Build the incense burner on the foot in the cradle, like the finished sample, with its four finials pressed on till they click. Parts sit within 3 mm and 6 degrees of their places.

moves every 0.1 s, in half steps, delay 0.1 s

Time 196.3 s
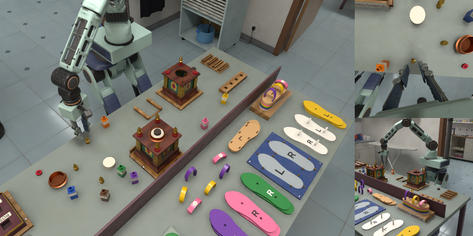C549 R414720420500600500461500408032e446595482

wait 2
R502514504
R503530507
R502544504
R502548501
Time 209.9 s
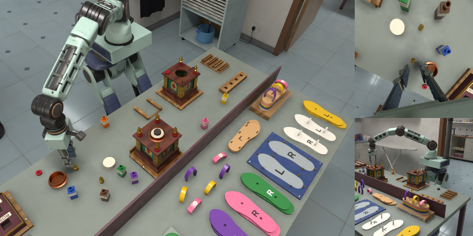C549 R410720387500600500504500400032e434620466

hold
hold
hold
R503514502e509508496
R504530505
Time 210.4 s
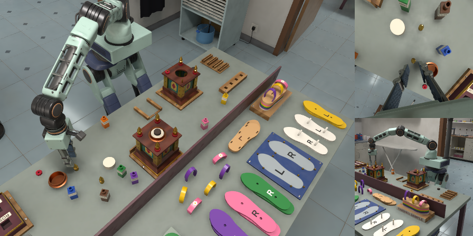C549 R410720387500600500504500400032e435620466

R502544504
R500548500
R500542500
R500528500
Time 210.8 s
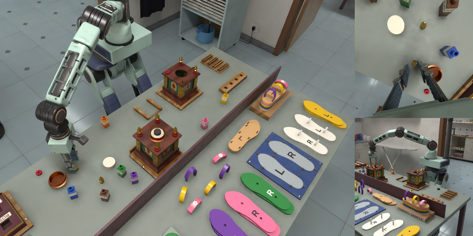C549 R411729388500600500505500400032e435625464

hold
R498502499
hold
R500500500500500500468
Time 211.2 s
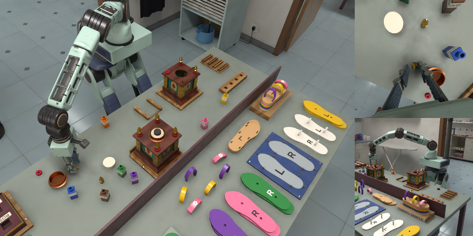C549 R411732387500600500505500400032e435626464

hold
hold
R500500500
hold
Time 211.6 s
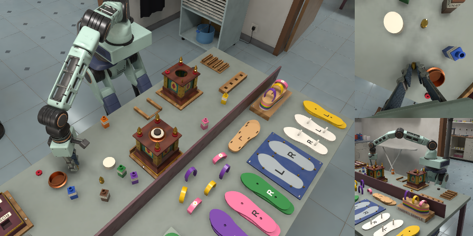C549 R411732388500600500505500400015e435626464

hold
hold
hold
R500480500
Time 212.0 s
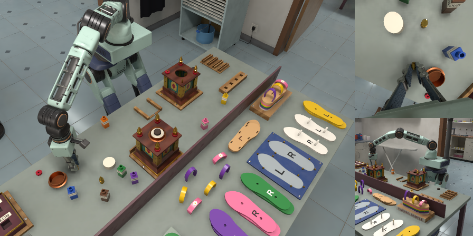C549 R411732388500600500505500400014e435626464

R502456501
R506428509
R513412517
R522408530
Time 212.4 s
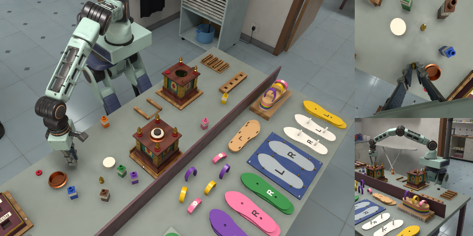C549 R412718389500600499504499400014e437615468

R532416543
R544426555e540422550
R551436566
R556450574
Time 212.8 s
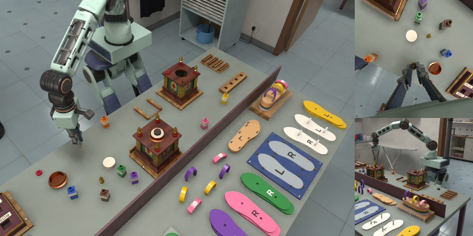C549 R421701401500600499504499400014e444597480

R555460576
R558468578
R561474580
R563478581
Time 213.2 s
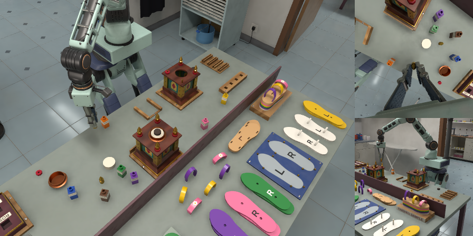C549 R434694418500600499505499400014e450583495

R564482584
R562484582
R560486581e512466568
R560488581
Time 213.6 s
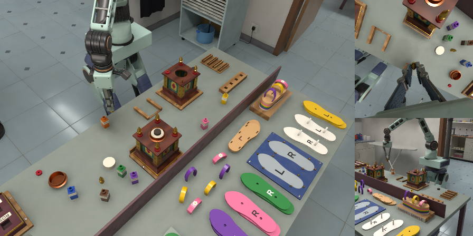C549 R447690436500600499504499400014e453574511

R564490584
R564492584
R562494582
R564494584
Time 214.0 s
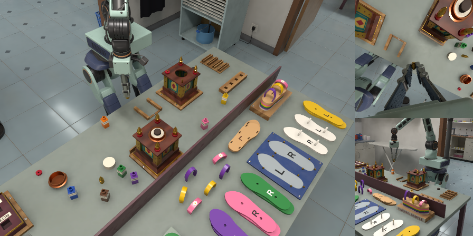C549 R461688454500600499504499400014e451568526

R564494584
R562494582
R562496582503500499500
R562498582
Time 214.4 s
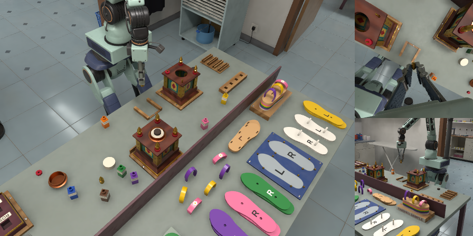C549 R475687473500600499504499400014e446565537

R562498582
R562498582
R560500581
R560502579
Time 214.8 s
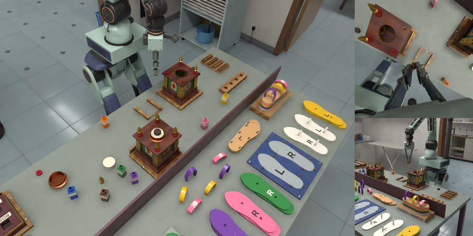C549 R489687491499600499505499400014e442564543

R556502574
R541506556
R526508537
R513506517
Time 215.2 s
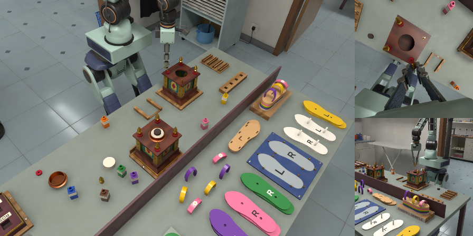C549 R499688504500600499505499400014e443564545

hold
hold
hold
hold
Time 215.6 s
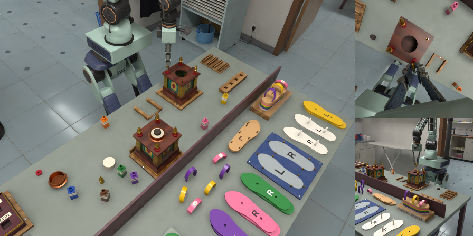C549 R499688504500600500505500400014e443564545

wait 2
R503514499
R504528498
R503530499
R500522500
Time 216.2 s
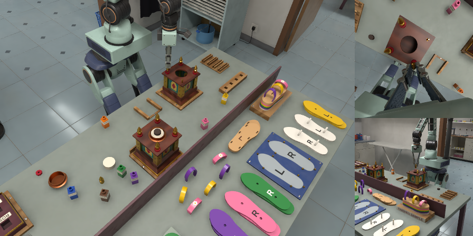C549 R500693504500600500504500400014e447564543

hold
R497512501
hold
hold
R499504502
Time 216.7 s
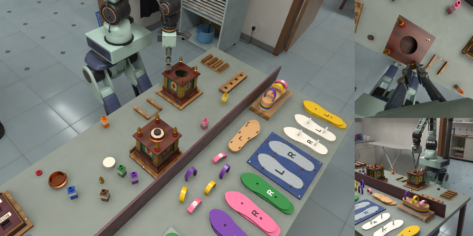C549 R500693504501600500505500400014e447564543

R499498502
R500504500
R500510500
R500510500
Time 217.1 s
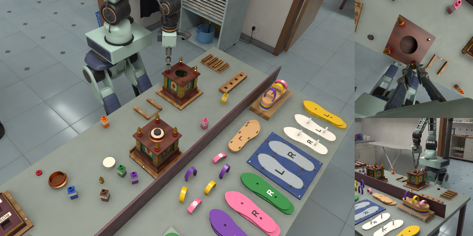C549 R500693504500600500505500400014e447564543

hold
hold
R498502499
R497498498
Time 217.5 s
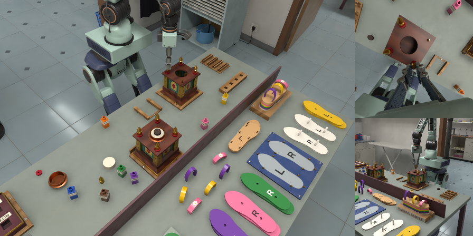C549 R500693504500600500505500400014e447564543

R496502500
R497508501
R498510499
hold
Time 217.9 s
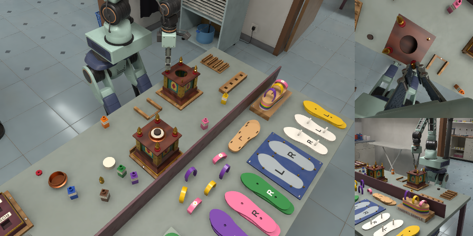C549 R499694504500600500505500400014e448565542

R500500500
hold
hold
R500510500
R500522500
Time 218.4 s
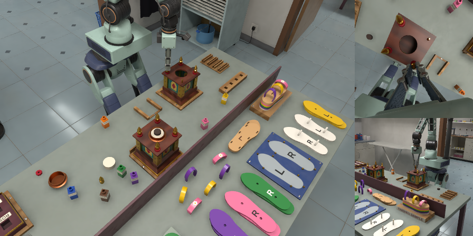C549 R499695504500600500505500400014e449565542

R500526500
R498536499
R498532499
hold
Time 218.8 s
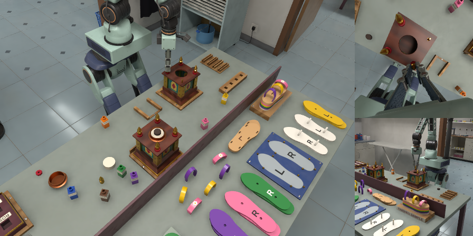C549 R499696504501600500505500400014e450565541

hold
hold
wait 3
R498520499
R498510499
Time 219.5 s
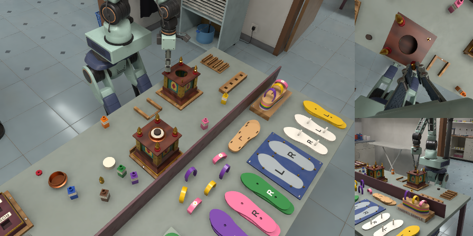C549 R499696504501600500505500400014e449565542

R498500499
R498492499
R500490500
hold
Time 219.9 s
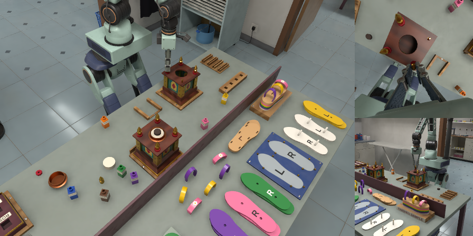C549 R499696504500600500505500400014e449565542

hold
hold
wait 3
R498504499
R498508499500500500518
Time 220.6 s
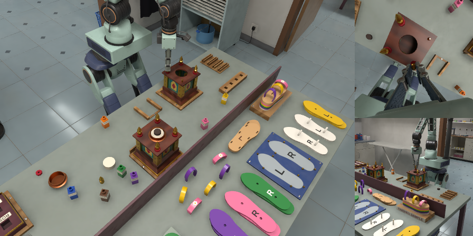C549 R499696504500600500505500400014e449565542

R500508500
hold
hold
hold
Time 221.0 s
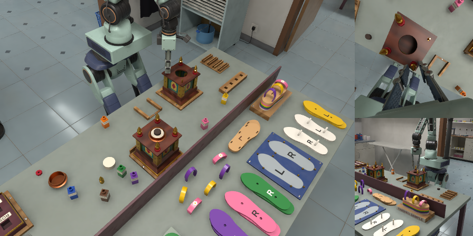C549 R499697504500600500505500400032e450565541

hold
R500500500
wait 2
R500486500
R500472500
R500460500
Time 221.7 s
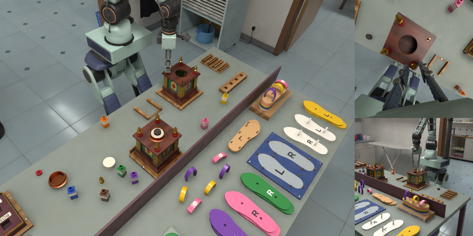C549 R499694504500600500505500400032e447564543

R500454500
R500460500
R500474500
R500488500
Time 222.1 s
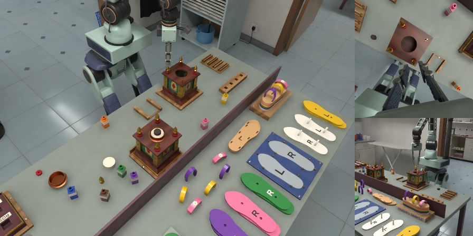C549 R499685504500600500505500400032e442564546

R500496500
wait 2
B500499500
B500495500
B500489500
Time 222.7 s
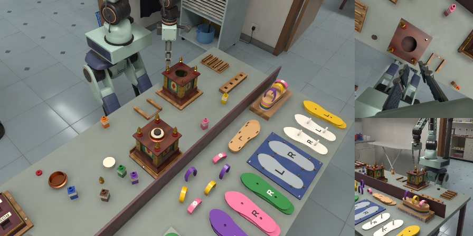C549 R499685503500600500505500400032e441564545

B500481500
B500474500
B500470500
B500469500
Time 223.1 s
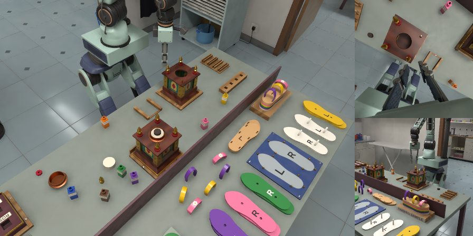C549 R493685497500600500505500400032e434564538

B500470500
B500474500
B499479500
B499486500
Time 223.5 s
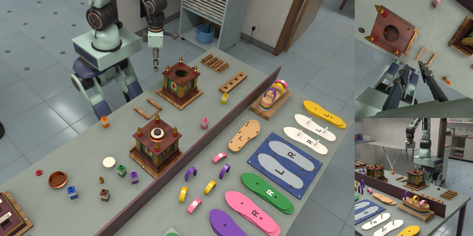C549 R484685487500600500505500400032e426564529

hold
hold
hold
hold
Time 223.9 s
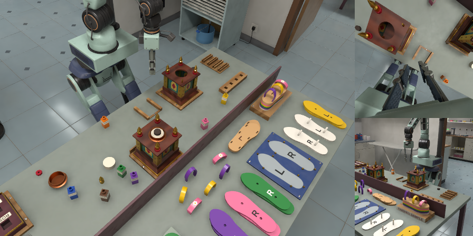C549 R483685486500600500505500400032e425564528

hold
hold
R485494486500500500505
R468490469
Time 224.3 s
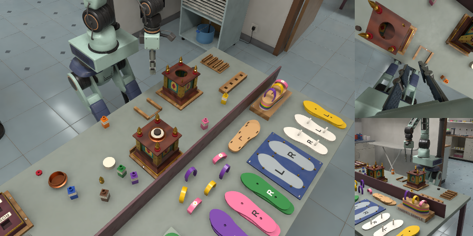C549 R482685486500600500505500400032e424564528

R449492450
R433498433
R424504425
R424510425
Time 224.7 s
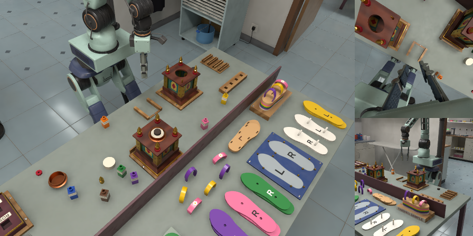C549 R470684474500600500505500400037e422564527

R425512424
R425512424
R423514423
R423514423
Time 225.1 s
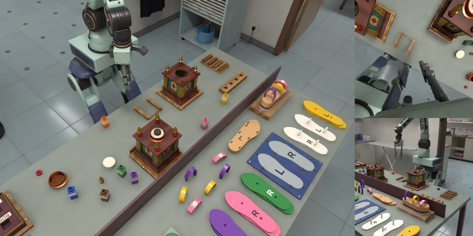C549 R453686457500600501505501400037e426564521

R423516423
R424516425
R424518425
R424518425
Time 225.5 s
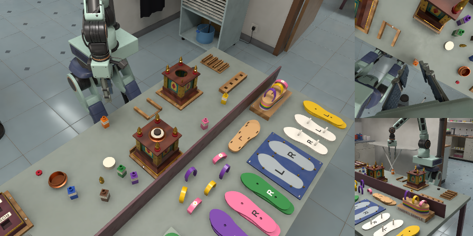C549 R436689440500600501505501400037e432568508

R425518426
R425520426
R424520425
R425522424
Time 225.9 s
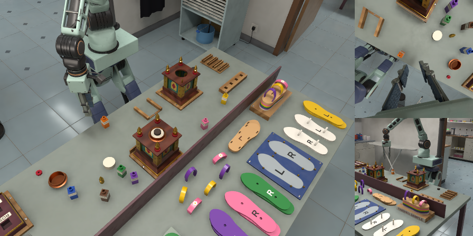C549 R419694424500600501505501400037e433574492

R425522424
R425524426e484544430
R425526426e479548431
R425528426e471552433
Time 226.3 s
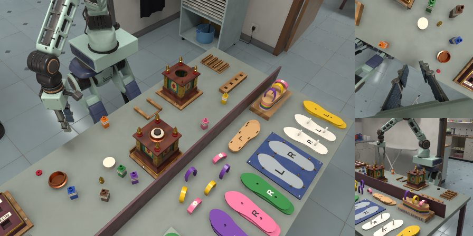C549 R403699408500600501505501400037e429584475

R427530427e464556436
R427536427e459564437
R431544429e457570441
R433550433e456574445
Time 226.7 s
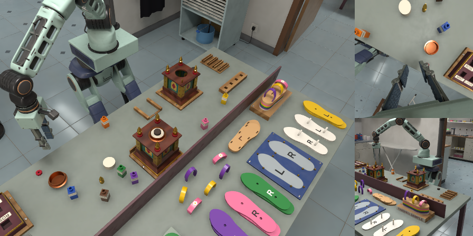C549 R386706392500600502505502400037e419599460

R445562445e459574452
R458572458e467572461
R476564474
R491546488
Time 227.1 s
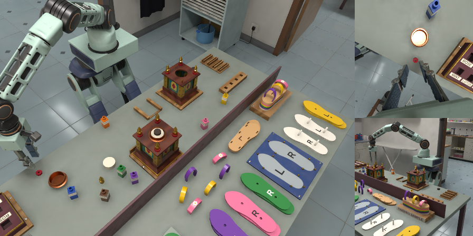C549 R375720381500600502505502400037e412615451

R499524497
R500508500497500501500
hold
hold
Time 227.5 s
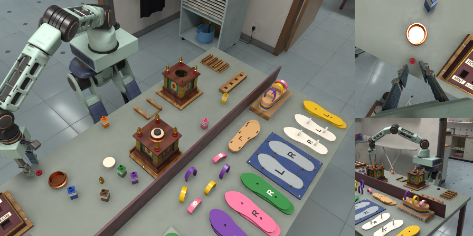C549 R374725380500600500505500400037e411616450

hold
hold
hold
R502502501500508500500
R503504502500516500500
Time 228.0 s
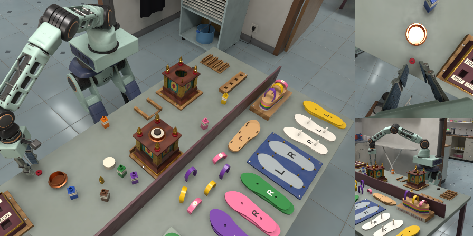C549 R375725380500600500502500400037e411616450

R503506502500520500500
R502506501500522500500
R502506504500524500500
R502506504500526500500
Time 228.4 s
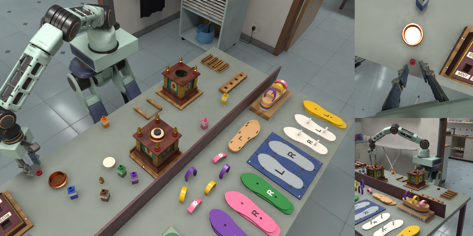C549 R375726381500600500486500401037e413617450

R503508502500524500500
R503512502500524500500
R503522502500522500500
R501530503500516500500
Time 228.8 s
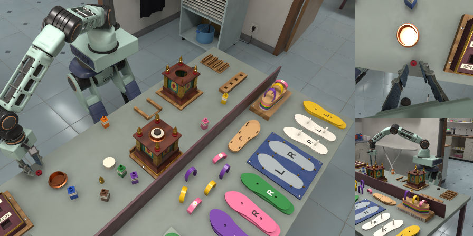C549 R376729381500600500468500405037e414618449

R501534503500510500500
R500532500
R501520498500500500500
hold
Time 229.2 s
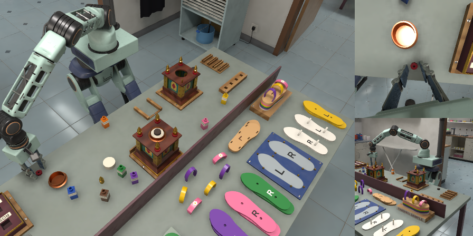C549 R376735382500600500464500407037e414622448

hold
R499498502500500500463
hold
R500500500
hold
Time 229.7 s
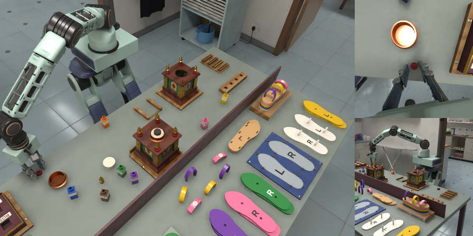C549 R376735382500600500464500407023e414621448

hold
hold
hold
hold
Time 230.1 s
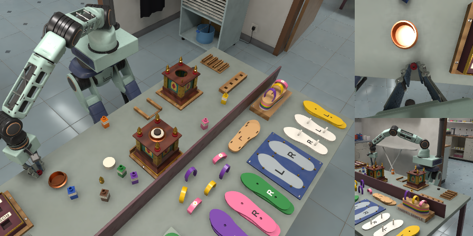C549 R376735382500600500464500407021e414621448

R500480500
R502456501
R507430504e516460517
R513414510e521448522
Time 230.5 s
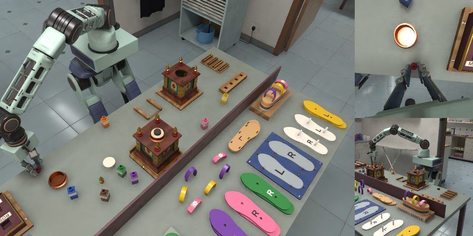C549 R377726382500600500464500407021e415616450

R524406519e525436532
R535408526e530434539
R548418536e538432545
R559430545e541434551
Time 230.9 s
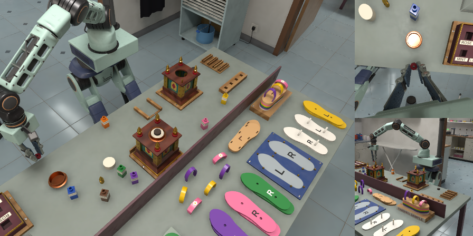C549 R384707388500600499464499407021e422601459

R568442551e544438555
R573452554
R576462556
R578470560
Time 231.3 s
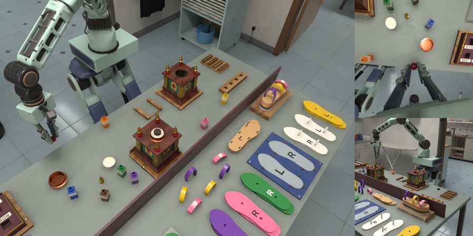C549 R400696399499600499464499407021e432587472

R580476561
R582480562
R582484562
R582486562
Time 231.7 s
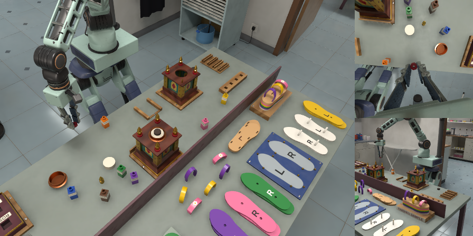C549 R418691413499600499464499407021e438577487

R582488562e520472559
R584490563
R582494562
R579496562
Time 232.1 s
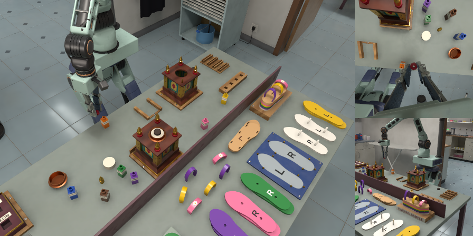C549 R436689426499600499464499407021e440571501

R581496563
R582496562
R584498563
R584498563
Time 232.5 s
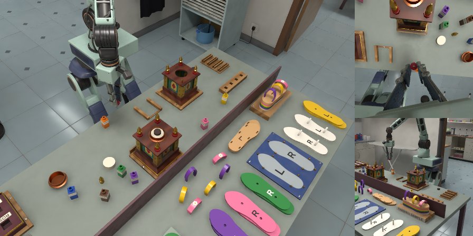C549 R454688440499600499464499407021e439568511

R582498562
R584500563
R582502562
R582502562
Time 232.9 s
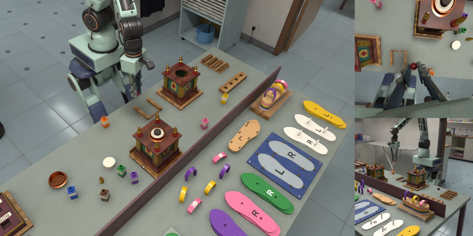C549 R472688454499600499464499407021e439567517

R581500563
R582502564
R584502563
R582502562e530508516
